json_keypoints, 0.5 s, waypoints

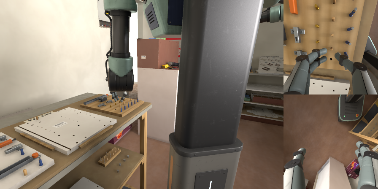R 351 -381 279, 0 0 -100, 0 100 0, 126, tips 0 -75 146, 12 74 147, -12 74 147. L 431 252 86, 11 3 -99, -61 -79 -9, 19, tips 0 19 146, 12 -17 147, -12 -18 147. Base. Camera -498 266 393, 94 -16 -29, -17 -99 0
{"right": {"points": [351.4, -381.1, 399.4, 351.1, -453.9, 279.3, 351.1, -307.8, 279.6], "thumb": [0.0, -74.9, 145.6], "index": [11.5, 73.6, 146.7], "middle": [-11.5, 73.6, 146.7]}, "left": {"points": [418.4, 249.0, 205.2, 419.5, 236.8, 84.3, 443.3, 267.8, 87.7], "thumb": [0.0, 18.8, 145.6], "index": [11.5, -17.5, 147.0], "middle": [-11.5, -17.5, 146.7]}, "base": [0.0, 0.0, 0.000]}

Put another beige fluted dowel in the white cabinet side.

{"right": {"points": [351.2, -380.9, 399.4, 351.1, -453.8, 279.4, 351.1, -307.7, 279.5]}, "left": {"points": [418.4, 250.3, 168.1, 419.3, 237.6, 47.1, 443.5, 269.0, 50.6], "thumb": [0.0, 19.2, 145.5], "index": [11.5, -17.6, 146.9], "middle": [-11.5, -17.4, 146.3]}, "base": [-0.1, 0.0, 0.000]}
